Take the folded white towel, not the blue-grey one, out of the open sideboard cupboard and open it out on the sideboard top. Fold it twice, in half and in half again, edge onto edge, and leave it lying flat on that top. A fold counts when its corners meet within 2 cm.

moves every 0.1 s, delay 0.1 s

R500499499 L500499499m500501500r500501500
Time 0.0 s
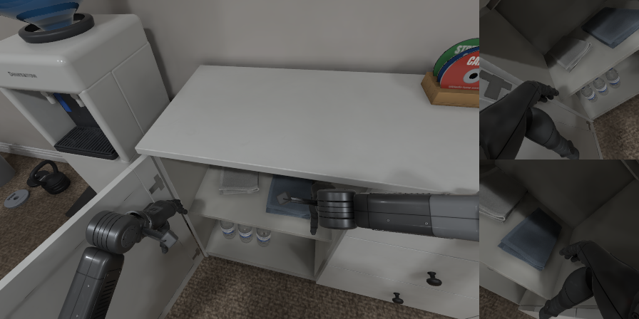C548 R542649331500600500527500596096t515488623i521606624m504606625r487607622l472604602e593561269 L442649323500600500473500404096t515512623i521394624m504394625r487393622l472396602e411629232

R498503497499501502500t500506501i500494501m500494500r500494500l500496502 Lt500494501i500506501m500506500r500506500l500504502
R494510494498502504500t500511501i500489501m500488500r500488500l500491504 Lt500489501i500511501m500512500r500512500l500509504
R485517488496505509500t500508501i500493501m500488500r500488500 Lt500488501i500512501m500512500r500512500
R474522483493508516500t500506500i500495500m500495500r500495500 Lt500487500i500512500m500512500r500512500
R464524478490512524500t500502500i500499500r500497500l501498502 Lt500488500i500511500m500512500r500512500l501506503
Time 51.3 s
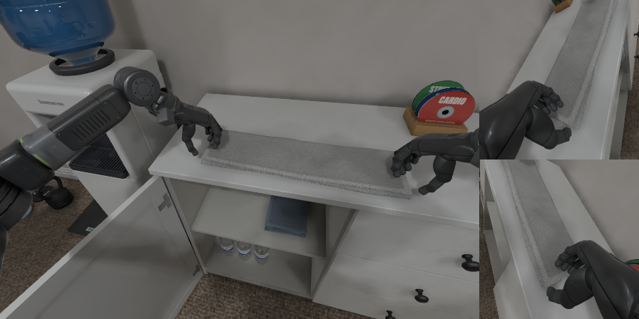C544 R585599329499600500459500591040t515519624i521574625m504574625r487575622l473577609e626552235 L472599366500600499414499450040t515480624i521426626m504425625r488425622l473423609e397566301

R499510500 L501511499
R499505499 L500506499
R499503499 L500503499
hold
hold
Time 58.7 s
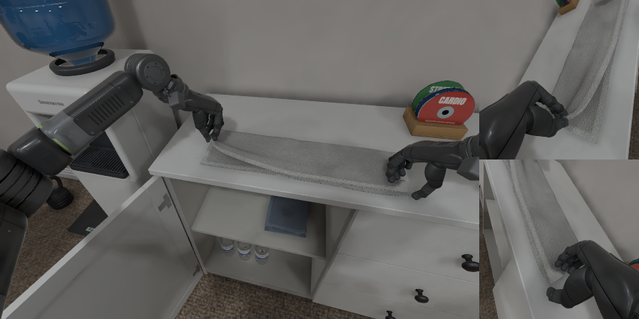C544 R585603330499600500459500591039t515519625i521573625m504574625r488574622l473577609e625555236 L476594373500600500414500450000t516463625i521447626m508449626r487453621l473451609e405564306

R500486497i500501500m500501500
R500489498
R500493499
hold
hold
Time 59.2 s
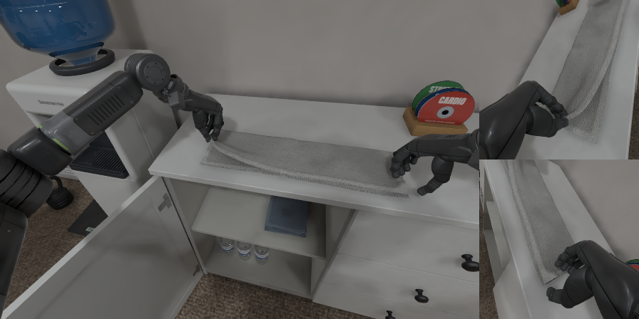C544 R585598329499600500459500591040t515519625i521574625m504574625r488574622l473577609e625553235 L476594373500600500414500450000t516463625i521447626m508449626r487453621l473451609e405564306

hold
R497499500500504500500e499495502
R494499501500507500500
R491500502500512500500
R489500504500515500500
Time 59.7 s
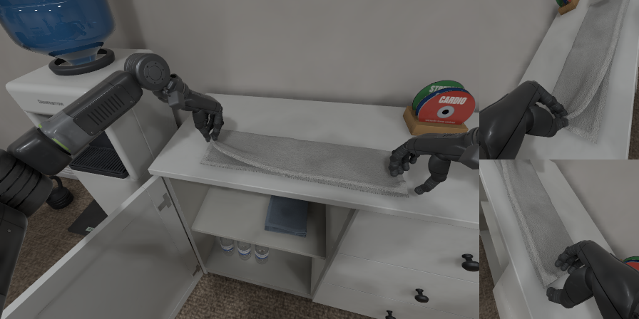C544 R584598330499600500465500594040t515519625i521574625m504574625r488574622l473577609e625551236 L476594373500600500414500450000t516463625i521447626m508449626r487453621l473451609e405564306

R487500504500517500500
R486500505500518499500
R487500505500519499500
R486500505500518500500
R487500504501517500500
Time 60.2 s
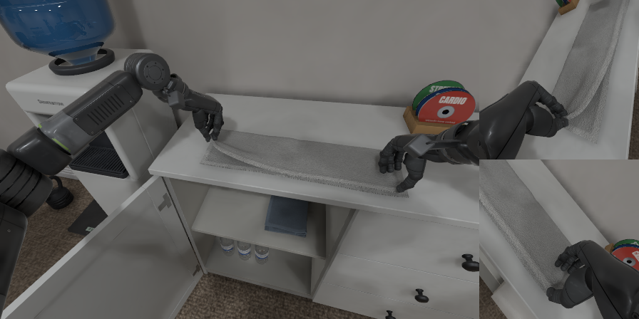C544 R578599333500600500496500600040t515519625i521574625m504574625r488574622l473577609e623549241 L476594373500600500414500450000t516463625i521447626m508449626r487453621l473451609e405564306

R488502503501516500500
R491505502500512500500e491498514
R495508501499507500500e494499509
R499508500500503500500
R500507499
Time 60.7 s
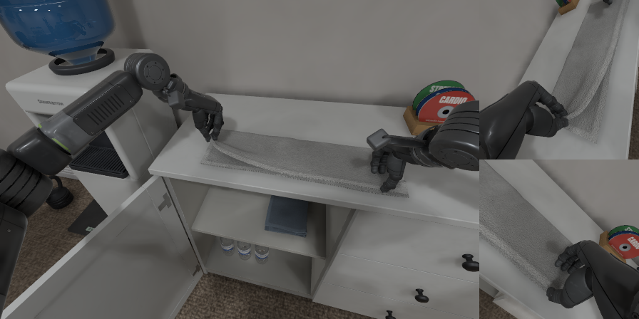C544 R573602334500600500517500599040t515519625i521574625m504574625r488574622l473577609e619549247 L476594373500600500414500450000t516463625i521447626m508449626r487453621l473451609e405564306

hold
hold
hold
R500500500t500505500i500495500m500495500r500495500l500495500
R500500502
R500500502t500505500i500495500m500495500r500495500l500495500
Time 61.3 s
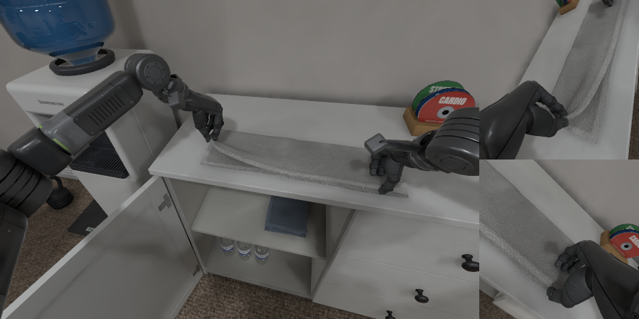C544 R573603335500600500517500599036t515521625i521572625m504572625r488572622l473574609e619550248 L476594373500600500414500450000t516463625i521447626m508449626r487453621l473451609e405564306

R501499502t500505500i500495500m500495500r500495500l500495500
R501499502t500505500i500495500m500495500r500495500l500495500
R501499502t500505500i500495500m500495500r500495500l500495500
R500500502t500505500i500495500m500495500r500495500l500495500
R500500502t500505500i500495500m500495500r500495500l500495500
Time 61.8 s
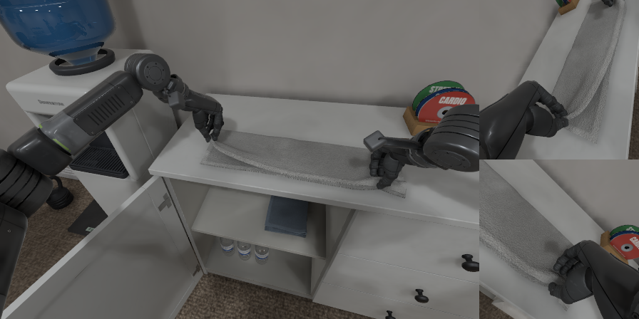C544 R574603336500600500517500599022t515528625i521565625m504565625r488565622l473567609e618550248 L476594373500600500414500450000t516463625i521447626m508449626r487453621l473451609e405564306

R501499502t500505500i500494500m500495500r500495500l500495500
R501499502t500505500i500494500m500495500r500495500l500495500
R500500502t499505500i500494500m500495500r500495500l500495500
R500500503t499506500i500494500m500495500r500495500l500495500
R500500503t500507499i500493499m500495500r500495500l500495500
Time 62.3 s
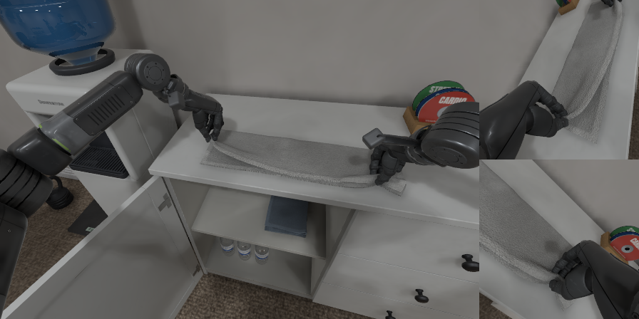C544 R574603338500600500517500599009t515533625i521557626m504557625r488556622l473559609e618550249 L476594373500600500414500450000t516463625i521447626m508449626r487453621l473451609e405564306

R501500502t500505499i500492499m500495500r500495500l500495500
R501500501t500504498i500492498m500494499r500495500l500495500 L500499499
Ri500497499m500494499r500495500l500495500
Rm500493499r500496500l500496500
Rt500508498i500497499m500499499
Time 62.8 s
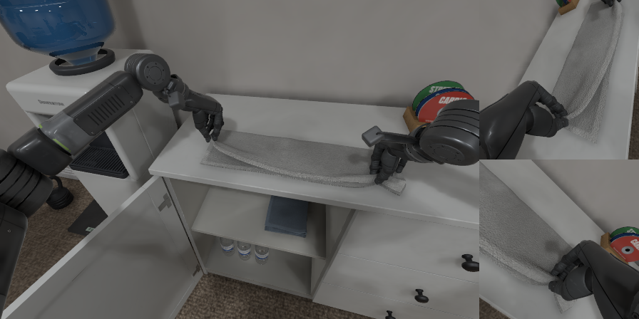C544 R574603339500600500517500599006t515531626i521553626m504552626r488549622l472551609e617550250 L476594373500600500414500450000t516463625i521447626m508449626r487453621l473451609e405564306

Rt501522493i499489496m500496497
Rt503536485i498481492m501492495
R500500499t505544477i497476488m501488493
hold
Rt506543477
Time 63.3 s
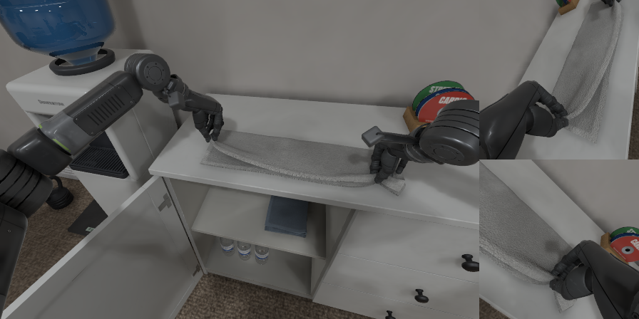C544 R574603339500600500517500599003t515534625i521552626m504552626r488547622l473549609e617550250 L476594373500600500414500450000t516463625i521447626m508449626r487453621l473451609e405564306

Rt505539480i498479490m502490495r499501500l499501500
R500500498t502521491i499494497m501501498r499508500l499506501
R500500497t500497498i500513500m500515500r499518501l498518501
R500500496t500487500i500518500m499520500r500521501l500525500
R500500496t500483500i500519499r501514500l501518499
R500500496t500487501i500516498m500513500r501509499
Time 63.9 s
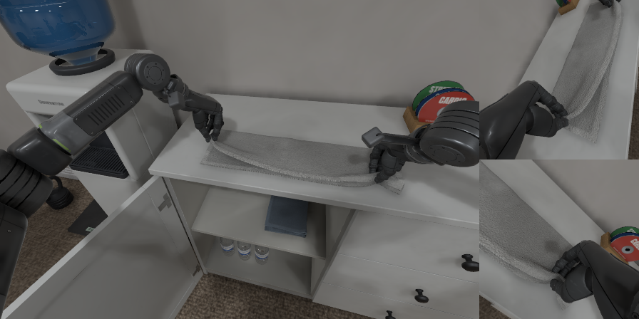C544 R574603339500600500516500599016t515532623i521562626m504564625r487563623l471566610e617550250 L476594373500600500414500450000t516463625i521447626m508449626r487453621l473451609e405564306

R500500496t500496500i500511498m501508500r500505499l501502499
R500500496m501506500
R499499496
R499499496i500500501m500501500
R499499496i500498501m500499500
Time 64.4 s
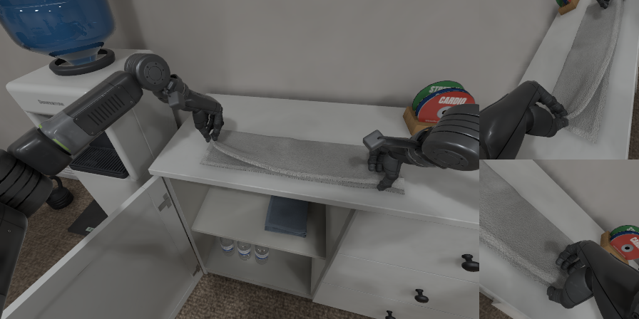C544 R574603337500600500517500599042t515521624i521578624m504577625r487573622l473575609e618550249 L476594373500600500414500450000t516463625i521447626m508449626r487453621l473451609e405564306

R500499496i500497501m500498500
R500499496i500496501m500497501
R500498495i500496501m500497501
R499493495502500500500i500496500m499497500
R499484495504500500500t500501500i500498500m499499500r500499500l500499500
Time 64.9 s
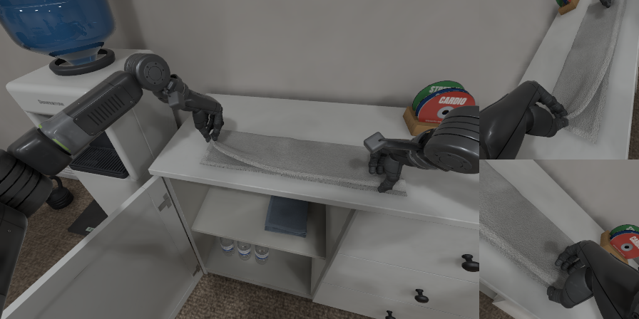C544 R574603335500600500517500599039t515521624i521575625m504575625r487573622l473575609e619550248 L476594373500600500414500450000t516463625i521447626m508449626r487453621l473451609e405564306

R493479496507500499500t501513498i500494499m500497499r500496500l500496500 L501497500
R480482497510500498500t501523495i500490498m500494499e497492503 L502494501
R468490499511501498500t499497500i500501500m500499500r500501500l500502500 L503492502
R459495500512501498500t499489502i500504501 L504490503
R455499501513500498500l500503500 L505489504
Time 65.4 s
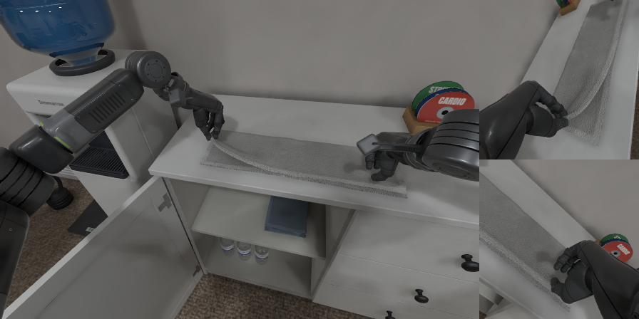C543 R566596335502599514517486598018t516536622i521567624m504570625r487570622l473572609e618548248 L477592374500600500414500450000t516463625i521447626m508449626r487453621l473451609e406563307

R454499501513500498500 L506488504
R453499501514501498500e476507529 L506488504
R454499500514501498500e472506530 L506488504
R456499500513500498500e471507528 L505490503
R464499501510500498500 L504491503
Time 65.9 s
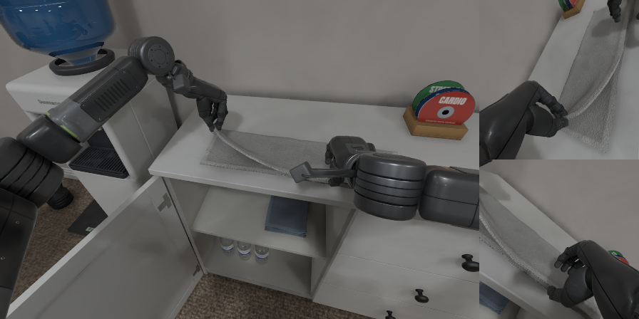C544 R543595337507593536517463591035t515522624i521572625m504572625r487572622l473575609e607551262 L480587376500600500414500450000t516463625i521447626m508449626r487453621l473451609e410560309

R474499500507500499500 L503493501
R488500499 L502496500
hold
L501498499
hold
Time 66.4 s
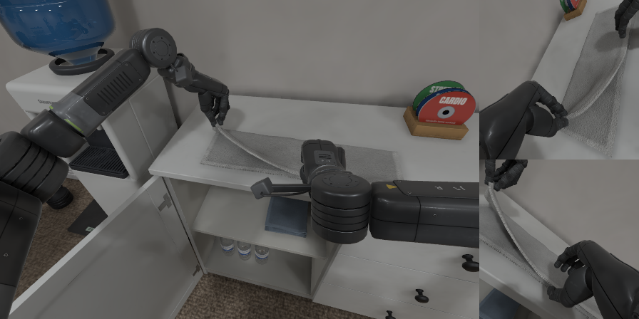C544 R532595338508589546516453587035t515522624i521572625m504572625r487572622l473575609e599554269 L481585377500600500414500450000t516463625i521447626m508449626r487453621l473451609e413559310

hold
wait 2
R502499499
hold
R501499499
hold
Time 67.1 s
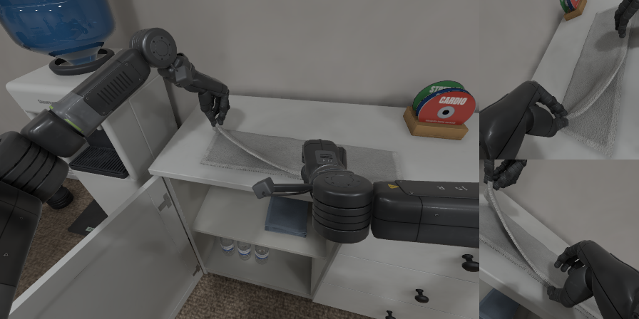C544 R533595338508589546516454587035t515522624i521572625m504572625r487572622l473575609e600554269 L481585377500600500414500450000t516463625i521447626m508449626r487453621l473451609e413559310

hold
R489501503501501500500t500505500i500495500m500495500r500495500l500495500
R477503508t501510498i500495499m500498499e476503516
R463505513500502500500t500502500i500498500m500499500r500498500l500498500e462504523
R455506517500502500500t500504499i500497499m500499500r500499500l500499500e455506524
R458507519500502500500t501515496i500491498m500495499e455508521
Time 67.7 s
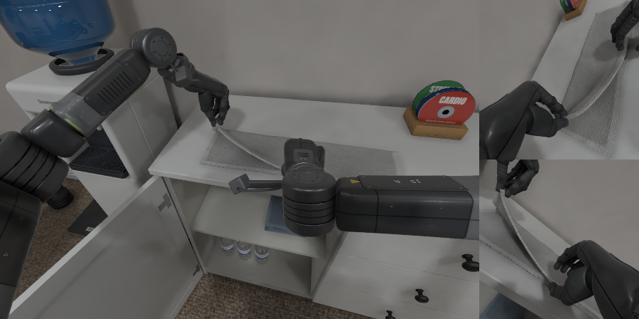C544 R524597341509588546518453587025t515528624i521567625m504570625r487568622l473571609e591555274 L481585377500600500414500450000t516463625i521447626m508449626r487453621l473451609e412559310

R468505520t500500501i500499500m501500500e463506515
R482503522t501509498i500496499m500498499r500497500l500496500
R493501523t499491502i500505501m500501501r501500500l500499500
R504500523i500504501r500501500
R510499520l500502500
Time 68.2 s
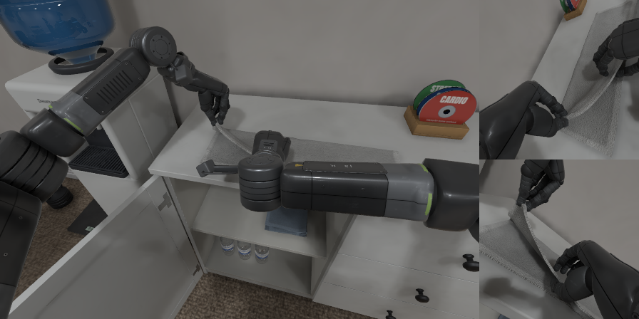C544 R510600354510589545519454586018t515532623i521564624m504567625r488567622l473568609e575557281 L481584377500600500414500450000t516463625i521447626m508449626r487453621l473451609e413559309

R519498512t500496501
R525498503e518497494
R529498496e524496491
R531498492e527497489
R532499490e528499487
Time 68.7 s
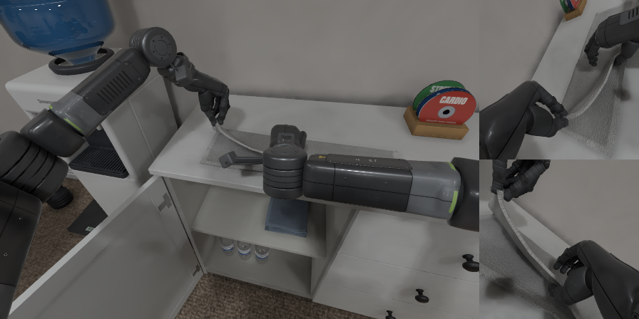C544 R521600357510588546519453586026t515526625i521567625m504568625r487568622l473570609e581557279 L481584377500600500414500450000t516463625i521447626m508449626r487453621l473451609e413559310

R533499489e528499486
R533499489e528498485
R534499489e528499484
R534499490e527499482
R535498490e527499480
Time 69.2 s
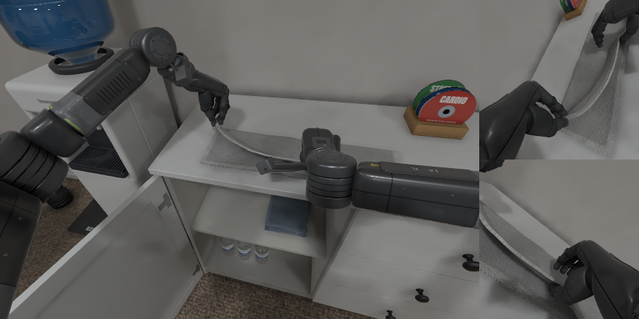C544 R538600352510588546519453586026t515526625i521567625m504568625r487568622l473570609e596556271 L481584377500600500414500450000t516463625i521447626m508449626r487453621l473451609e413559309

R535498489e526498479
R535499489e526499478
R535499490e524499477
R535499490e523499476
R536499489e522499475
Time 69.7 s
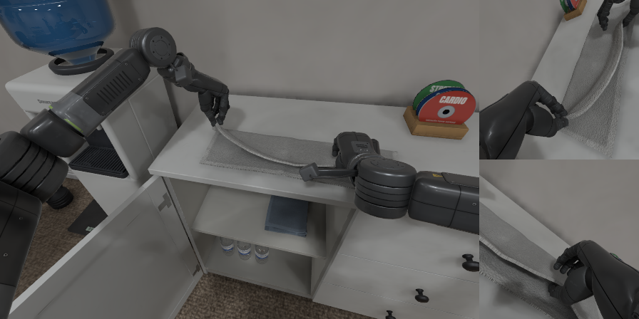C544 R555600347510588546519453586026t515526625i521567625m504568625r487568622l473570609e609555260 L481584377500600500414500450000t516463625i521447626m508449626r487453621l473451609e412559310

R535499489e521500474
R535499489e519500474
R533499489e518499474
R528500491
R521499494
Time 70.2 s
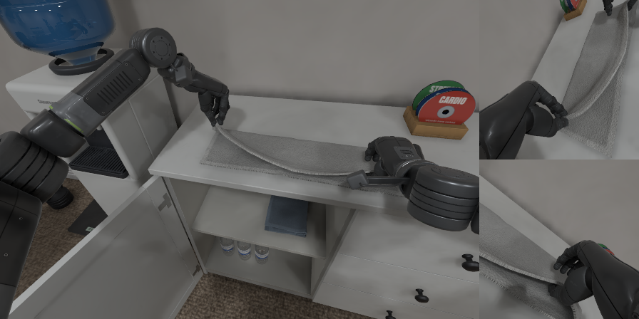C544 R571600342510588546519453586026t515526625i521567625m504568625r487568622l473570609e620555246 L481584377500600500414500450000t516463625i521447626m508449626r487453621l473451609e412559310

R512498496
hold
hold
hold
hold
hold
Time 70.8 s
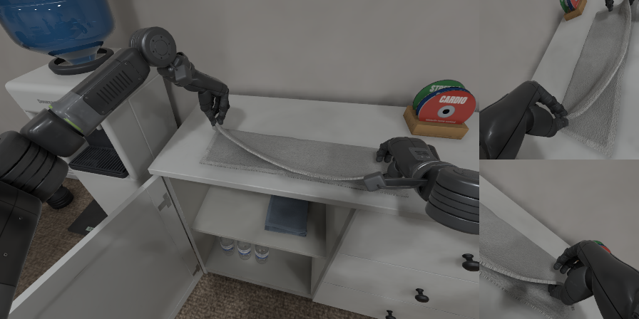C544 R577600341510588546519453586026t515526625i521567625m504568625r487568622l473570609e623554241 L481584377500600500414500450000t516463625i521447626m508449626r487453621l473451609e412559310

R499499499
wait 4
R502499498t500506500i500495500m500495500r500495500l500495500
R505499496
R507499495t500506500i500495500m500495500r500495500l500495500
R507499495t500505500i500495500m500495500r500494500l500495500
R505499496t500505500i500495500m500495500r500495500
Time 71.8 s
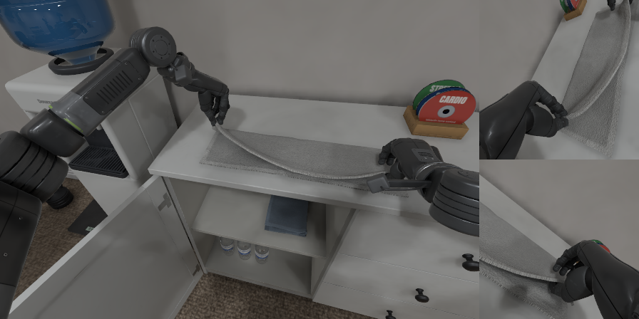C544 R578600340510588546519453586016t515532625i521563625m504563625r487563622l473565609e623555239 L481584377500600500414500450000t516463625i521447626m508449626r487453621l473451609e412559310

R502499497t500505500i500495500m500495500r500494500l500496500
R500500497t500505500i500495500m500495500r500494500l500496500
R500500497t500505500i500495500m500495500r500494500l500496500
R500500497t500505500i500494500m500495500r500494500l500496500
R499499497t500506500i500494500m500494500r500494500l500495500
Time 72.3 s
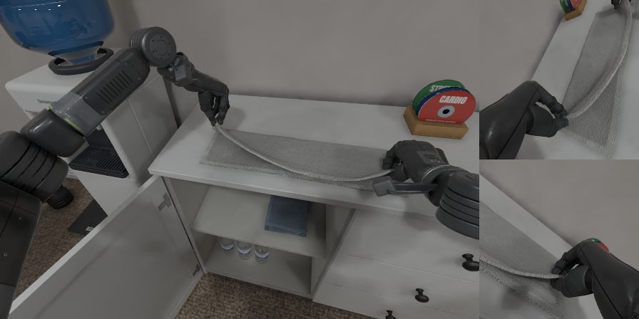C544 R580600338510588546519453586003t515538625i521556626m504556625r487555622l473559609e624555238 L481584377500600500414500450000t516463625i521447626m508449626r487453621l473451609e412559310

Rt499508499i500493498m500494499r500494500l500495500
R500499498t499507499i500493498m500493499l500495500
Rt501520493i499488496m501494497l500495500
R500499499t503536484i497481492m501491495
Rt505547474i496475487m502488492
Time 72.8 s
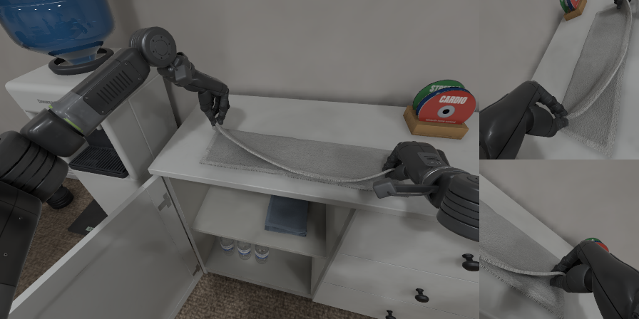C544 R580600338510588546519453586000t515538626i522552626m504550626r487547622l473551609e624555237 L481584377500600500414500450000t516463625i521447626m508449626r487453621l473451609e412559310

hold
Rm502490494
Ri496474487
R500496501
R501491503499500500500 L499498500501498499500
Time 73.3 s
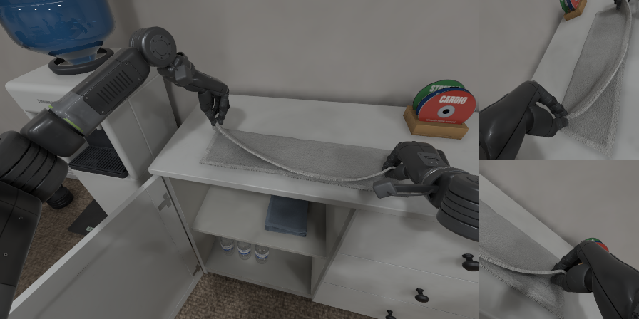C544 R580600338510588546519453586000t517541626i522553626m507550625r487547622l473549609e624555237 L481584377500600500414500450000t516463625i521447626m508449626r487453621l473451609e412559310

R504482507498500500500e497487504 L499497502502496498500
R506473512497500501500e495481507 L498496504502493497500
R508468519496500501500 L499495508503490496500
R510469524495500501500 L500495513503488495500
R512472530495500501500 L502493519504486495500i497526487
